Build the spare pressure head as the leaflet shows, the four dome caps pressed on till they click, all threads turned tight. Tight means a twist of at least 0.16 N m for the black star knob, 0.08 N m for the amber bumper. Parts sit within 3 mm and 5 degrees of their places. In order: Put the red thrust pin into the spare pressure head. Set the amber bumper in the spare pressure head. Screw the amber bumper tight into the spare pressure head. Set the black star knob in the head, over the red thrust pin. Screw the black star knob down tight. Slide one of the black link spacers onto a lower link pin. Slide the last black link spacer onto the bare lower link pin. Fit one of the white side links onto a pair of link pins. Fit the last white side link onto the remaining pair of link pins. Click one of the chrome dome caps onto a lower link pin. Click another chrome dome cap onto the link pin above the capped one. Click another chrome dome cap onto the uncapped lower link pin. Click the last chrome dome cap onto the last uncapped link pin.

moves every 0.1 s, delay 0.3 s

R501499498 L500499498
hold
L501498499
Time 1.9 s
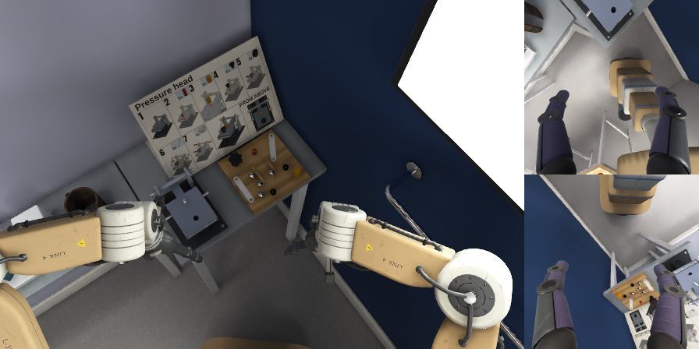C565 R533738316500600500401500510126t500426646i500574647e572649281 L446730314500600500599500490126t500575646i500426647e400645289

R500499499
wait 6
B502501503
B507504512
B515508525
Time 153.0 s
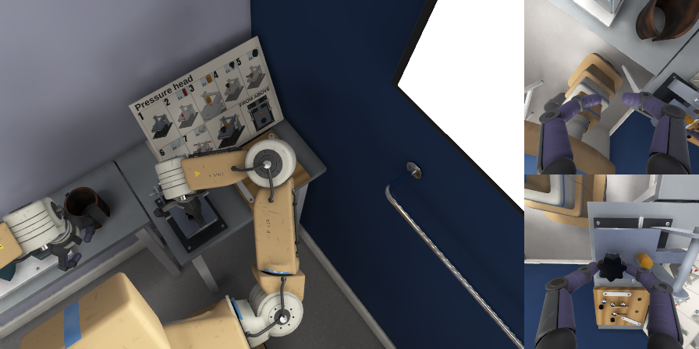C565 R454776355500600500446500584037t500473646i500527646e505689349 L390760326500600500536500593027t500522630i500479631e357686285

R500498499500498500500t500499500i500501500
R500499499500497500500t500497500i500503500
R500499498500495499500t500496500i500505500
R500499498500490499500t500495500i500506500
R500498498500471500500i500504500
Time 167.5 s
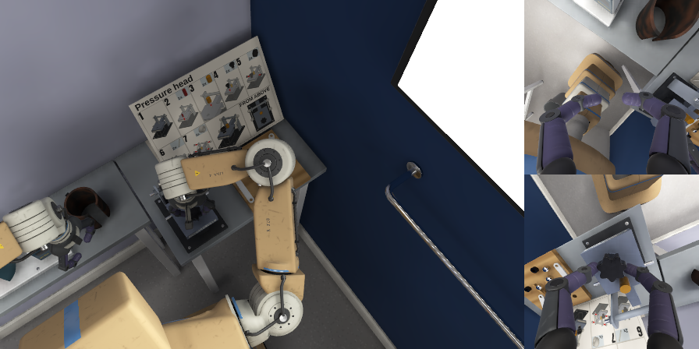C565 R454777355500600500400500493036t500474645i500526646e505690350 L390760326500600500536500593027t500522630i500479631e357686285

R500497498500512500500
R500498498500510500500
R500498498500507500500t500524491i500464484
R500498498500505500500
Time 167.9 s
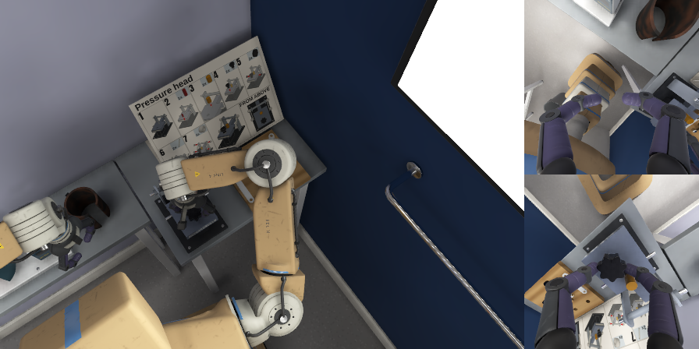C565 R454777355500600500401500514036t500474645i500526646e505689349 L391760326500600500536500593027t500522630i500479631e357686285

R500499498500500500500
hold
hold
hold
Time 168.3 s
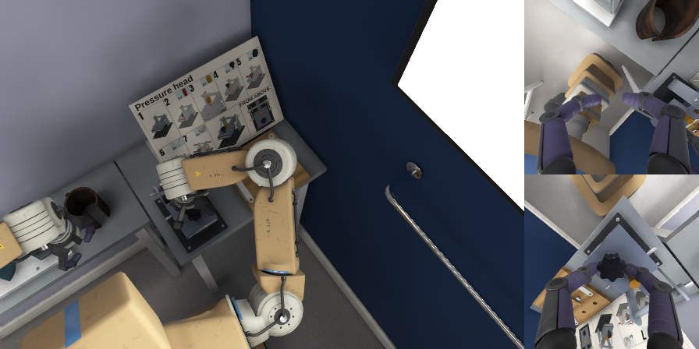C565 R454777355500600500403500525036t500474645i500526646e505689349 L391760326500600500536500593027t500522630i500479631e357686285

hold
R500498498t500522492i500467486
R500497498t500510497i500484495
Rt500499500i500500501
R500496498t500497500i500502500
R500492498t500496500i500504500
R500488499t500494500i500505499
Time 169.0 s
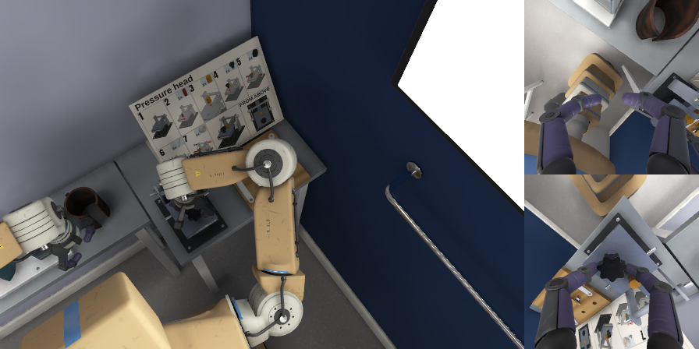C565 R454777355500600500403500523037t500473645i500526646e505689349 L390760326500600500536500593027t500522630i500479631e357686285

R499484499t500496500i500505499
R499480499i500503500
R500481499e499488492
R500486498e499489492
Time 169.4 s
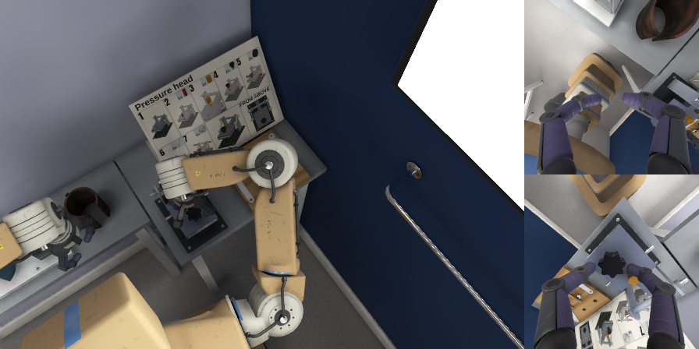C565 R454774355500600500403500523048t500467646i500531646e506688348 L390760326500600500536500593027t500522630i500479631e357686285

R500492498
R500496499
hold
hold
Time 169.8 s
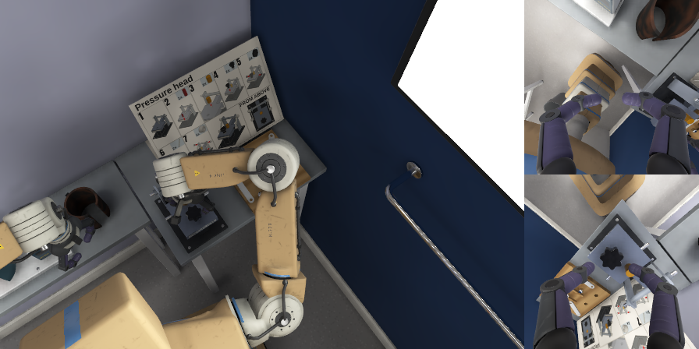C565 R454767355500600500403500523051t500466646i500534646e506683345 L390760326500600500536500593027t500522630i500479631e357686285

hold
Rt500494502i500506502
Rt500483504i500519503
Rt500471503i500528502
Rt500470499i500529499
Rt500478497i500523497
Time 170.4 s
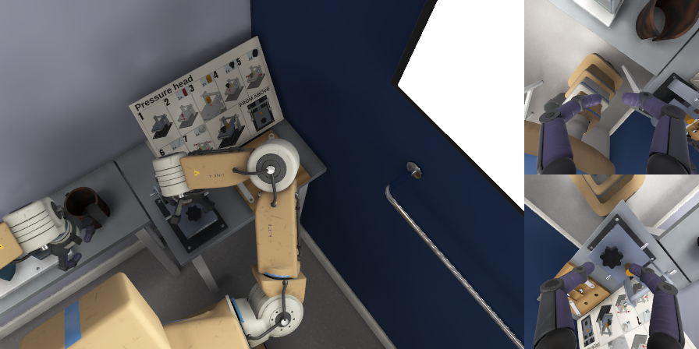C565 R454767355500600500403500523054t500465646i500535647e506683345 L390760326500600500536500593027t500522630i500479631e357686285

Rt500488497
hold
Rt500498499
R501498500t500505500i500495500
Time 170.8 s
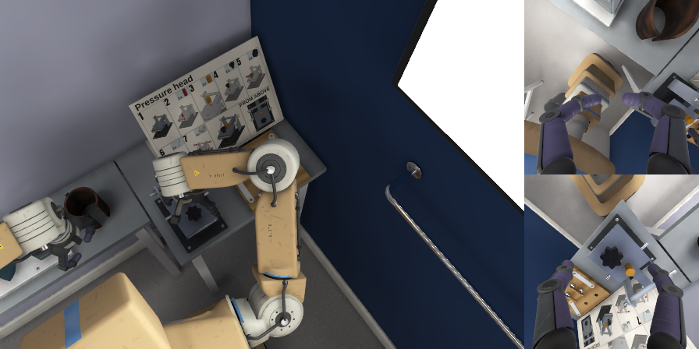C565 R454767355500600500403500523121t500430648i500568648e506683345 L390760326500600500536500593027t500522630i500479631e357686285

R509496507500501501500t500513500i500488500
R519495516501503502500
R532500527501507503500t500509499i500490499
R541507534501511504500t500506499i500490499
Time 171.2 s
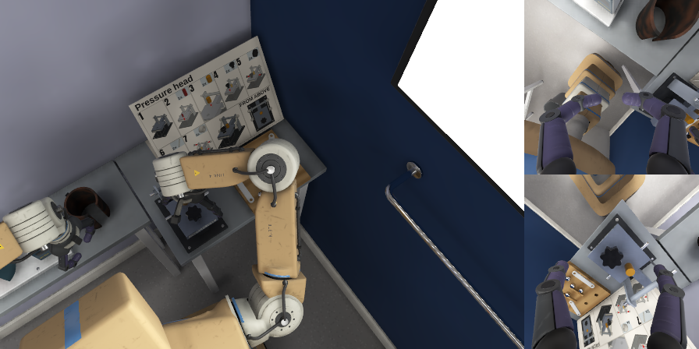C565 R454767355500600500403500523126t500427646i500572647e506683345 L390760326500600500536500593027t500522630i500479631e357686285

R546514538501514505500t500505500i500489500e540518504
R547518538500516504500t500506500i500488500e537519502
R546519537500517503500t500507500i500488497e529520502
R544521535499519502500t500508500i500488492e522521503
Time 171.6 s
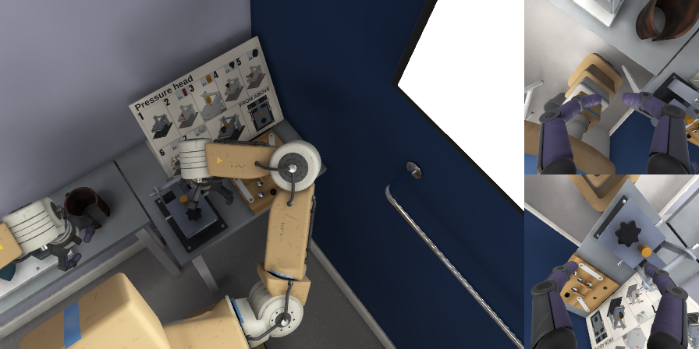C565 R466767366495600501405495532099t500441646i500557647e519686346 L390760326500600500536500593027t500522630i500479631e357686285

R544522535499522500500t500508500i500487485e514519504
R545523535499525499500t500508497i500488487e507519506
R544524534499527497500t500508494i500489492e499518508
R543525532498528496500t500508491i500490498e493521511
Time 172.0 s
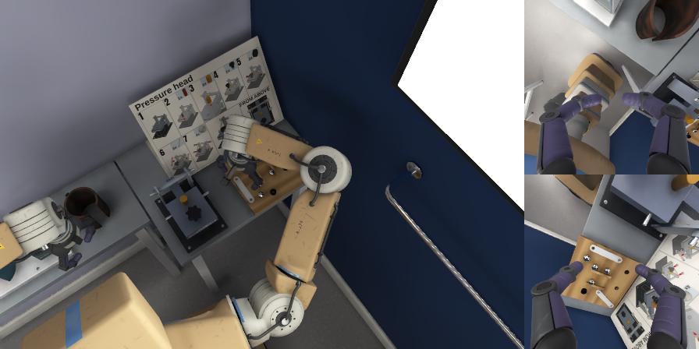C565 R486776382490599501417491555075t500450646i500541643e533695346 L391760326500600500536500593027t500522630i500479631e357686285

R540524528498529495500t500511488i500495500e488523513
R537522523499528494500t500510490i500495500
R525515513500521495500t500508494
R515509504500515496500t500506498
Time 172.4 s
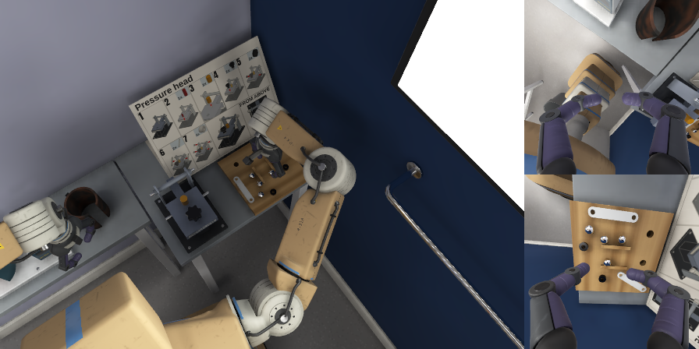C565 R505787397493600501443495582049t500461640i500526631e535703349 L391760326500600500536500593027t500522630i500479631e357686285

R507504499501508498500t500505500
R502500499501503499500t500505500
Rt500505499i500498499
R498498498t500505498i500494497
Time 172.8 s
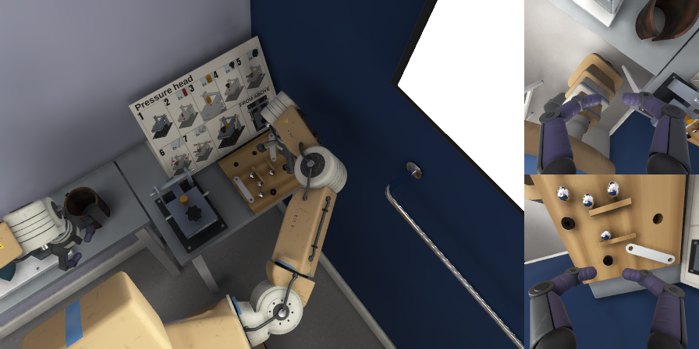C565 R518795403500600499472500596033t500473630i500522631e531709352 L391760326500600500536500593027t500522630i500479631e357686285

Rt500499500i500498500
Rt500499501i500502501
hold
hold
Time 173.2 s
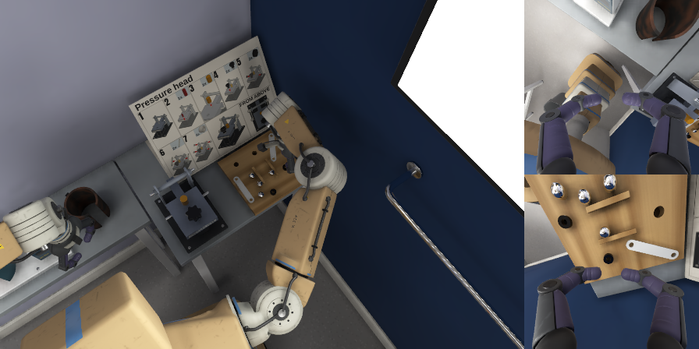C565 R518795403500600500474500597024t500479629i500520630e532710352 L391760326500600500536500593027t500522630i500479631e357686285

hold
hold
R499498497
hold
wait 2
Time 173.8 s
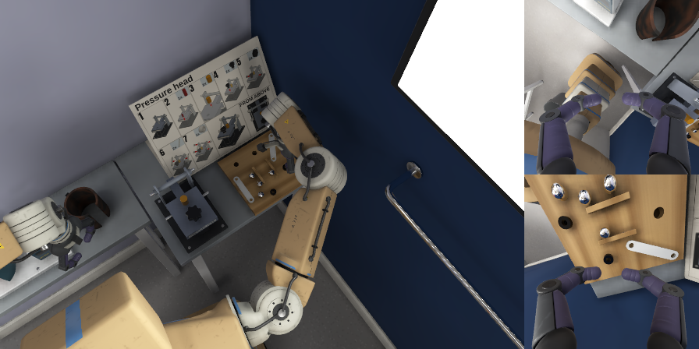C565 R518795403500600500474500597027t500478630i500521630e532710352 L391760326500600500536500593027t500522630i500479631e357686285

R500505497
R501513496
R502519496
R502519497
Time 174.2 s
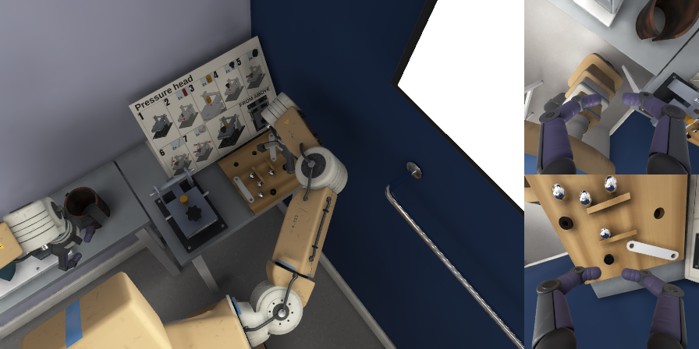C565 R518796403500600500474500597027t500478630i500521630e532709352 L391760326500600500536500593027t500522630i500479631e357686285

R501516497
R500511497
R499504498
R499500498
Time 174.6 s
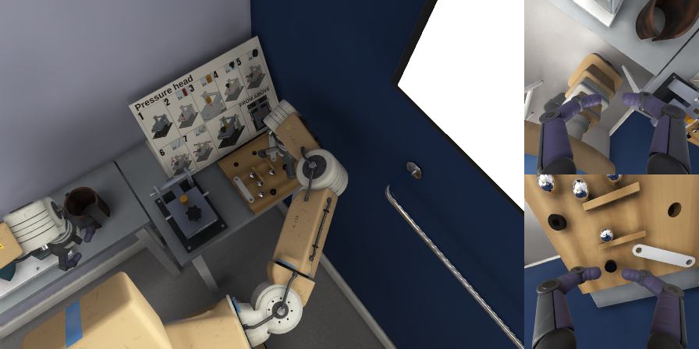C565 R519804402500600500474500597027t500478630i500521631e533714353 L391760326500600500536500593027t500522630i500479631e357686285

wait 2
Rt500506500i500495500
hold
Ri500495500
Rt500503500i500495500
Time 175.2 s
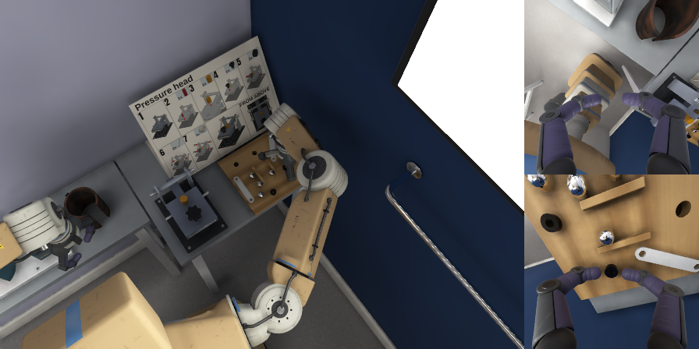C565 R519806402500600500474500597027t500478630i500521630e533715353 L391760326500600500536500593027t500522630i500479631e357686285

Ri500495500
Rt500498500i500499500
Rt500500498i500497498
Rt500502498i500496497
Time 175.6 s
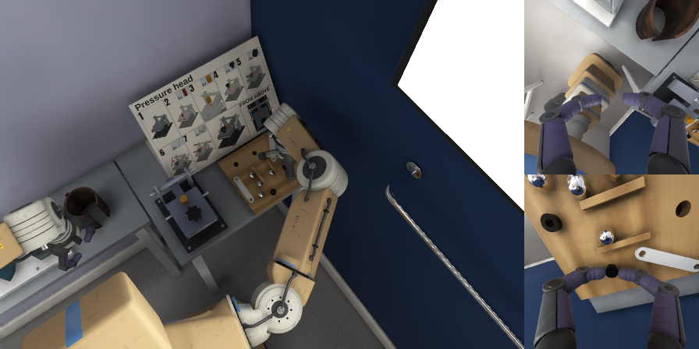C565 R519806402500600500474500597016t500484630i500516631e533715353 L391760326500600500536500593027t500522630i500479631e357686285

R500497498t500504498i500495498
R500491498
R498484498
R491479495501499499500t500503499i500495498
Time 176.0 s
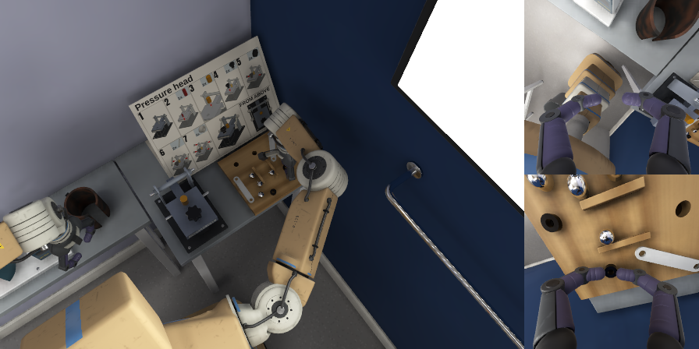C565 R519806402500600500474500597014t500484629i500514630e533715353 L391760326500600500536500593027t500522630i500479631e357686285

R481478491502498499500t500504499i500494497
R465479485503494502500t500505498i500493496
R451482480501489506500i500492496
R443487479496486514500t500506497i500491496
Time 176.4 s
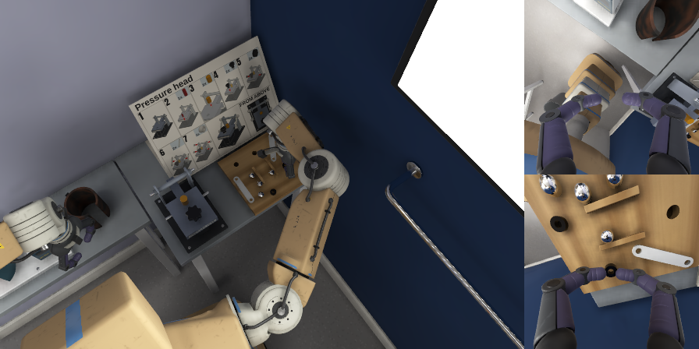C565 R517801402501600501474499597012t500485629i500513630e534713352 L391760326500600500536500593027t500522630i500479631e357686285

R442492479489485522500
R446496481482485529500
R451498483478487533500
R457499485475490536500
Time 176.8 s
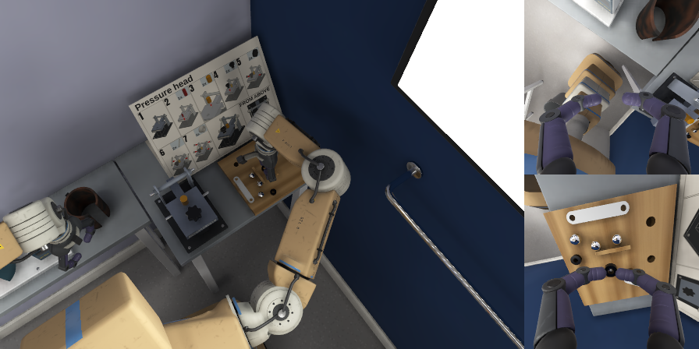C565 R499794395491600501461496592012t500485630i500513630e534710351 L390760326500600500536500593027t500522630i500479631e357686285

R463500487475493537500e456537514
R469500488475497538500e462551508
R475499487475498537500e472564501
R483499486478499533500e483566494
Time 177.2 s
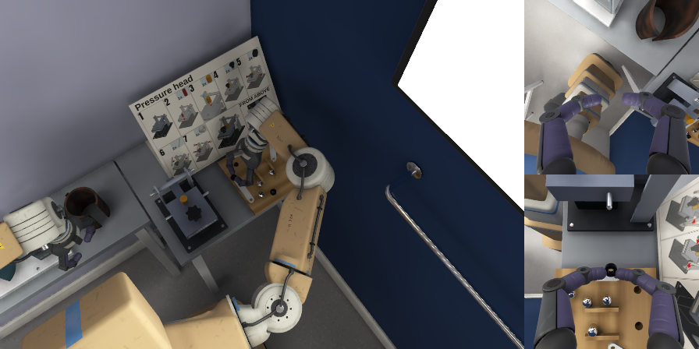C565 R477793388453582468446501584012t500485630i500513631e524717356 L391760326500600500536500593027t500522630i500479631e357686285

R489498485481500528500e487564487
R494498485484501524500e485560483
R501497485487502518500e496541485
R506495486491502512500e509518492
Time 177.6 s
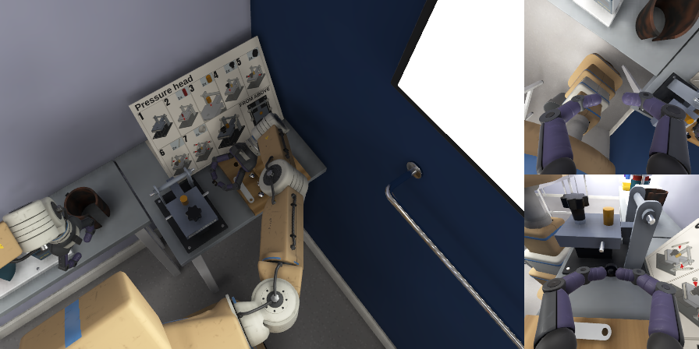C565 R465792383424535445442501581012t500485630i500513631e513739357 L391760326500600500536500593027t500522630i500479631e357686285

R505494490496502507500e509506498
R502497494499501503500e503503498
Re499503499
hold
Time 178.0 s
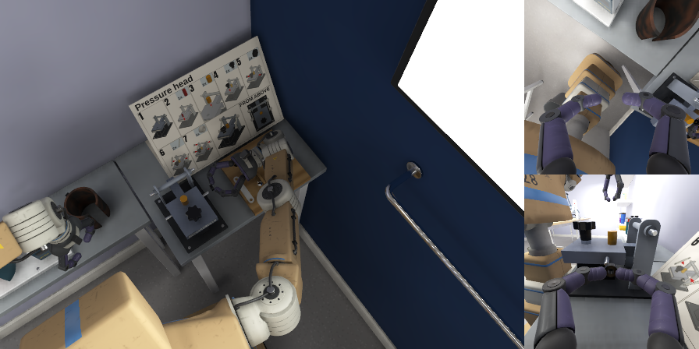C565 R464791379418503443443501582012t500485630i500513631e512755353 L390760326500600500536500593027t500522630i500479631e357686285

R499497496
R498498495500500500500
R497499494
R496499494
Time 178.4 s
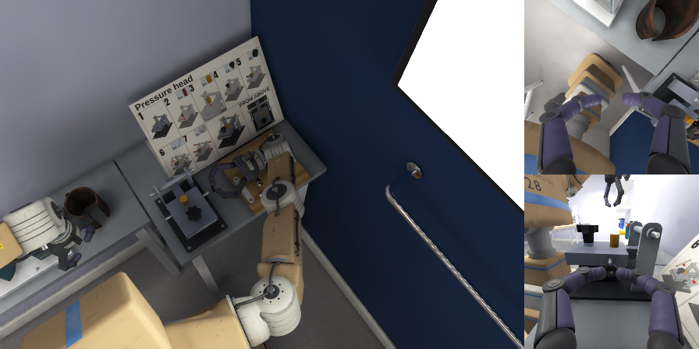C565 R464790378418500443443500582012t500485630i500513631e513756352 L390760326500600500536500593027t500522630i500479631e357686285

R496498494500500500500e506500499
R496497494
R496498494
R495498494
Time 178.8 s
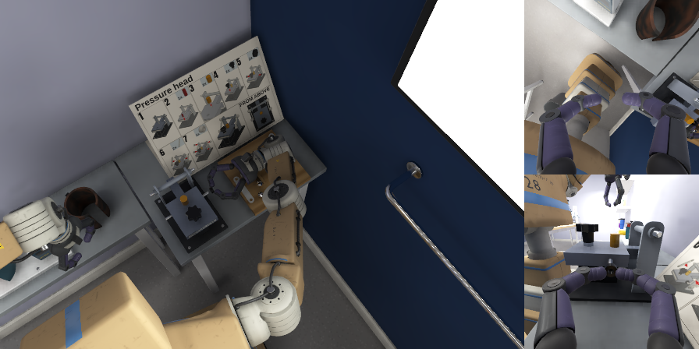C565 R463791377418500443443500582012t500485630i500513631e514755352 L391760326500600500536500593027t500522630i500479631e357686285

R494497493
R494497494
R495498494
R495498494
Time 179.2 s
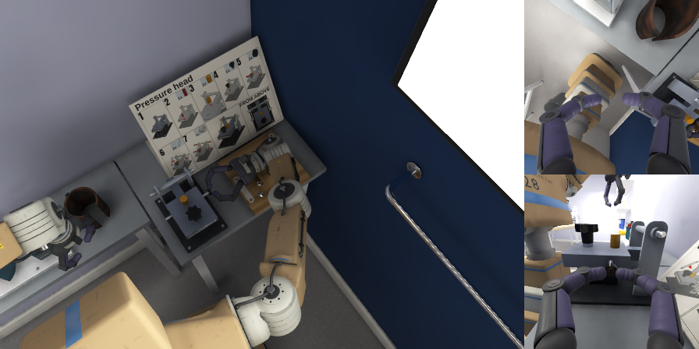C565 R462791376418499443443500582012t500485630i500513631e518754352 L391760326500600500536500593027t500522630i500479631e357686285

R495498494
R495498494
R495498494
R495498494
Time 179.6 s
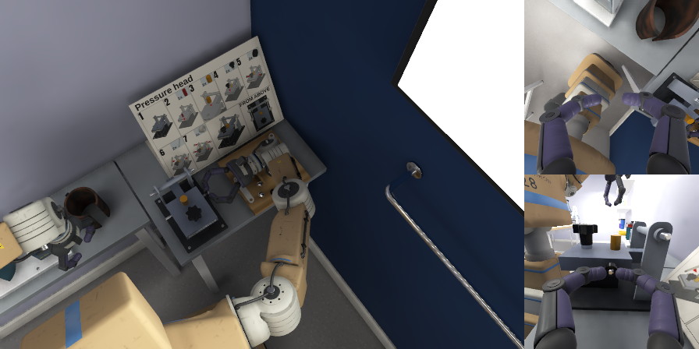C565 R459791374418499443443500582012t500485630i500513631e520753352 L391760326500600500536500593027t500522630i500479631e357686285

R495498495
R500498498
R500498498
hold
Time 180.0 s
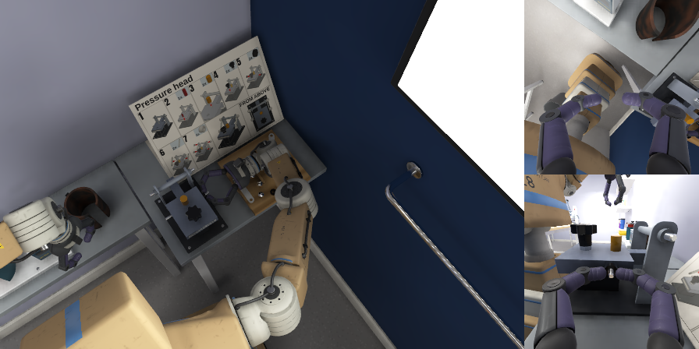C565 R458791373418500443443500582012t500485630i500513631e522752352 L391760326500600500536500593027t500522630i500479631e357686285

hold
hold
hold
R499497498t500505498i500492496
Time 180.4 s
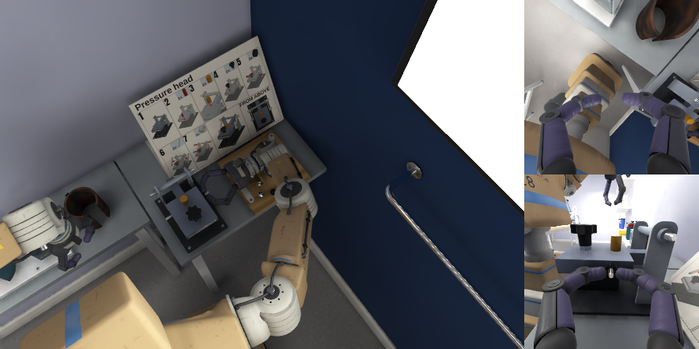C565 R458791373418500443443500582012t500485630i500513631e521753352 L390760326500600500536500593027t500522630i500479631e356686285

R500497498t500502499i500497498
Rt500499500i500501500
R502498499t500497500i500503500
R507497504t500494500i500506500
R513494507t500494500i500508500
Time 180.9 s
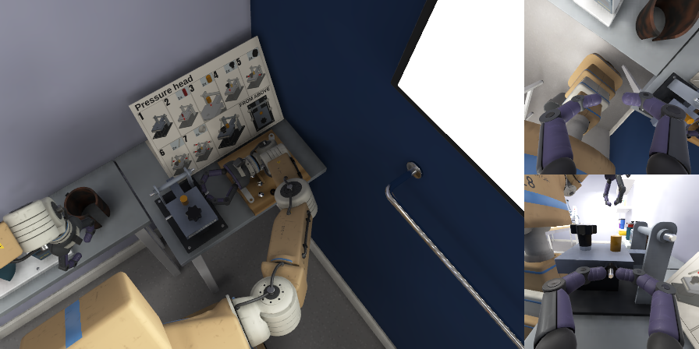C565 R458791373418499443443500582012t500485630i500513631e521752352 L391760326500600500536500593027t500522630i500479631e357686285

R513479508499501500500
R510462505498501500500
R502450496495502499500
R494444485494503497500
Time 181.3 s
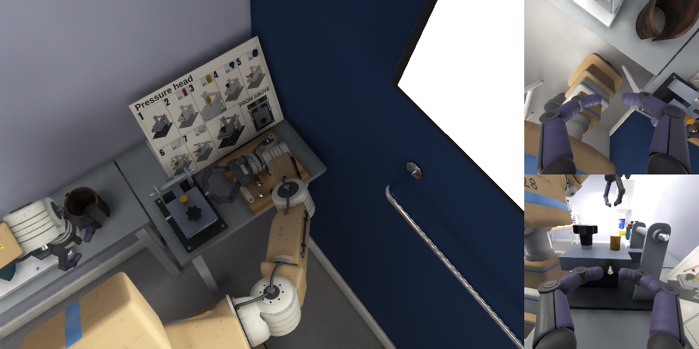C565 R461790376418500443443500582022t500479630i500518631e519753353 L391760326500600500536500593027t500522630i500479631e357686285

R484444473499500489500
R475448464506496480500
R469456457515490474500
R467463454522485471500
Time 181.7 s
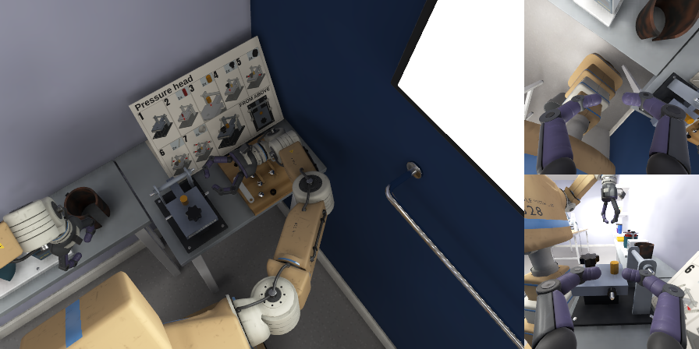C565 R462772375416498446446506584028t500478630i500522631e534741352 L391760326500600500536500593027t500522630i500479631e357686285

R467469455527481471500
R470474457529479473500
R473476458530478475500e436425492
R475477459532478477500e432425478
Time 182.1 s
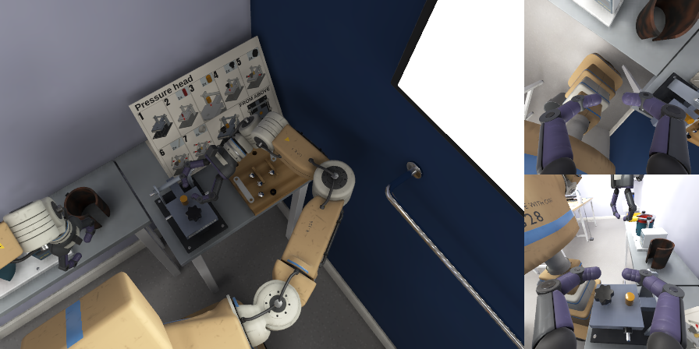C565 R450754359429535440439511578028t500478630i500522631e538720352 L391760326500600500536500593027t500522630i500479631e357686285

R478478459534479478500e430429463
R481479459534480480500e433438449
R489477460532481484500e449449443
R498475463529483489500e468458443
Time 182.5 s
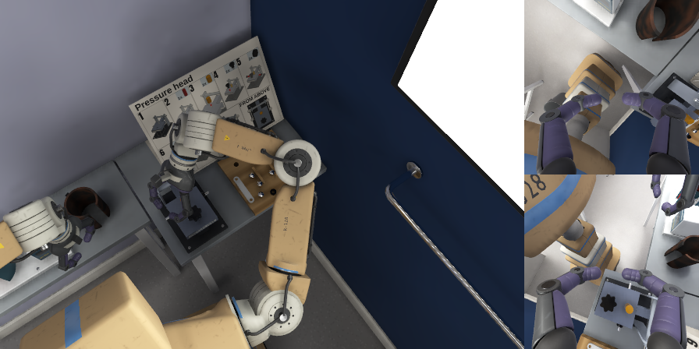C565 R440746342468580449420507560028t500478630i500522631e514690349 L390760326500600500536500593027t500522630i500479631e357686285

R508478475520489495500e491472459
R514484488509495498500
R512491497
hold
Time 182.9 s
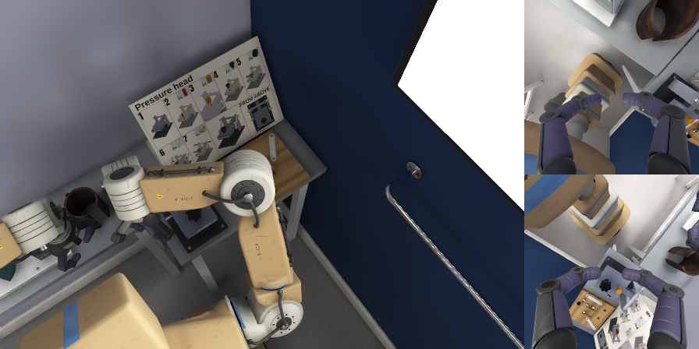C565 R436737328499599489408504539028t500478630i500522631e493667327 L390760326500600500536500593027t500522630i500479631e357686285

hold
hold
hold
hold
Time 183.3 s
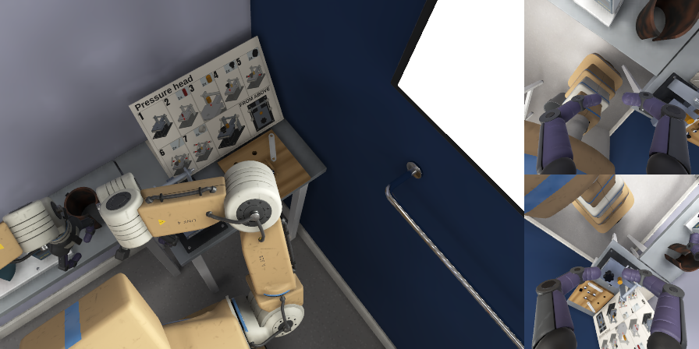C565 R440733325502600497407503535028t500478630i500522631e496663321 L390760326500600500536500593027t500522630i500479631e357686285

R501500499
hold
hold
R501499499
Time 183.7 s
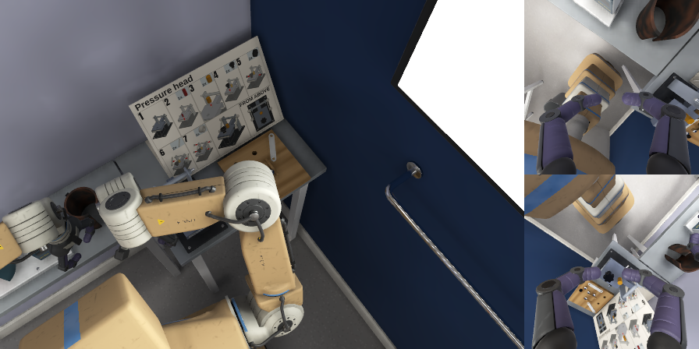C565 R439733325502600496407503535028t500478630i500522631e495663321 L390760326500600500536500593027t500522630i500479631e357686285

hold
hold
R500499499
hold
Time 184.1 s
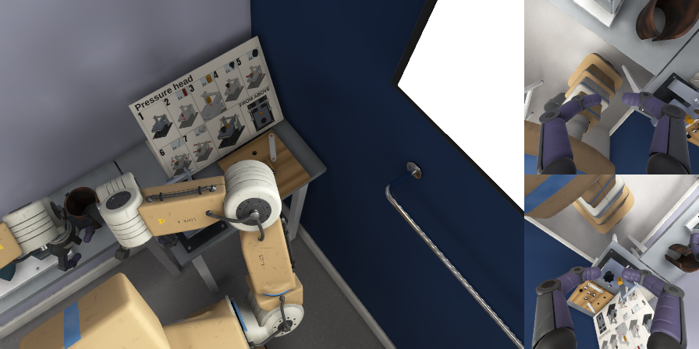C565 R440733325502600496407503535028t500478630i500522631e496663321 L390760326500600500536500593027t500522630i500479631e357686285

B500497496
B501487485
B503473468
R505499501500500501500 B503460452
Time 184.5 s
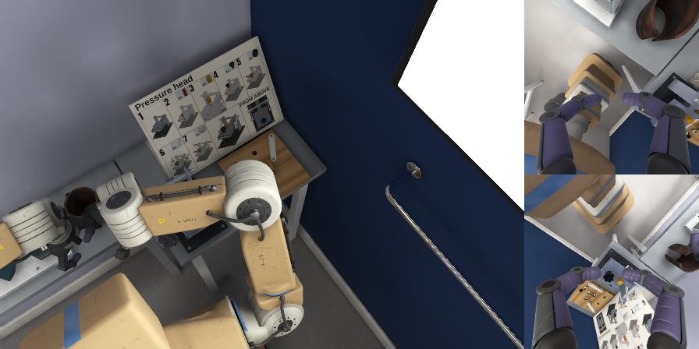C565 R440733325502600496407503535028t500478630i500522631e496663321 L390760326500600500536500593027t500522630i500479631e357686285

R506500502 B503449439
B504445434
B504446435
B503451441
